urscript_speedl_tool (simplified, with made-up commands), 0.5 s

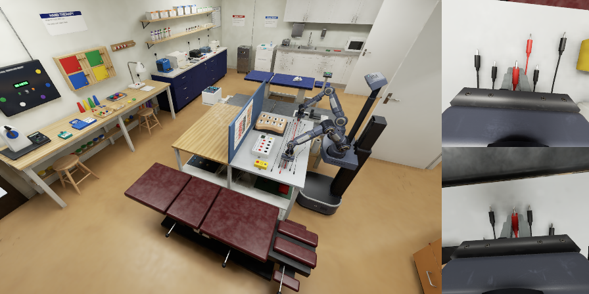R 962 1239 1985, 15 94 30, 90 -1 -43, 11. L 575 1240 1177, -14 94 -31, -90 0 43, 11. Base. Camera 1270, -1 64 77, 100 2 0

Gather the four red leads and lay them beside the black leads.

right: speedl(in_tool([-0.008, 0.001, 0.025, 0.00, 0.00, 0.00]), a=5)
right: rq_move(206)
left: speedl(in_tool([-0.010, -0.001, 0.025, 0.00, 0.00, 0.00]), a=5)
left: rq_move(194)
set_base([0.000, 0.000, 0.000])
